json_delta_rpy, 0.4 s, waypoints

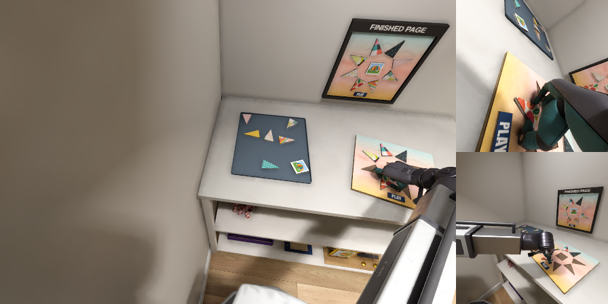R 710 -119 12, 27 -10 -96, 39 92 1, 17, tips 17 22 105, 17 74 106, 6 34 80, -8 29 71, -18 31 63. Base. Camera 20 206 770, 55 29 -78, 48 -88 0

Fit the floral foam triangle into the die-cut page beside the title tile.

{"arm": {"position": {"x": -2.5, "y": -0.3, "z": 0.1}, "grip": 0.21, "thumb": {"thumb_x": -1.0, "thumb_y": -1.5, "thumb_z": -0.3}, "index": {"index_x": 0.0, "index_y": 0.3, "index_z": -0.1}, "middle": {"middle_x": 0.0, "middle_y": 1.4, "middle_z": 6.5}, "ring": {"ring_x": 0.0, "ring_y": 2.2, "ring_z": 5.3}, "little": {"little_x": -0.1, "little_y": 1.1, "little_z": 4.7}}, "base": {"forward": -0.1, "left": 0.0, "turn_left": 0.0}}
